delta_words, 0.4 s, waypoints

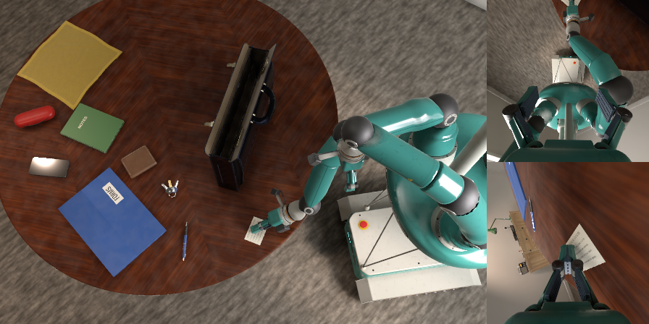R -69 1719 477, -80 58 -19, 55 82 16, 0. L 190 1257 505, 0 100 0, -14 0 99, 96. Camera 2485, -6 92 39, 100 6 0

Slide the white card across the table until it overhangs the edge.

R right 82 down 6 away 19 cw 2 tipright 2 L left 1 tipaway 0
